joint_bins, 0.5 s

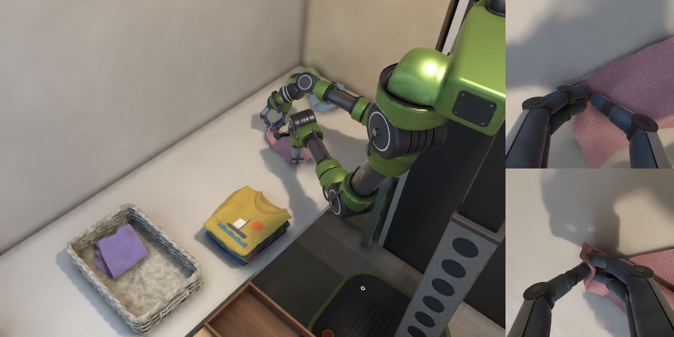R joints -1 18 75 38 -51 131, 676 -138 867, 21 16 -97, -78 -57 -26, 0, tips 0 -7 142, 12 8 144, -12 8 144. L joints -33 13 81 11 -56 163, 519 -84 837, -1 1 -100, 68 -73 -1, 4, tips 0 10 142, 12 -11 144, -12 -11 144. Torso joints 687. Base. Camera -140 978 2050, 44 -54 -72, -77 -64 1

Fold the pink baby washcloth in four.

128 128 128 128 128 128 0 128 128 128 128 128 128 128 128 128 128 128 128 128 128 128 0 128 112 120 128 142 123 128 142 123 128 128 128 128
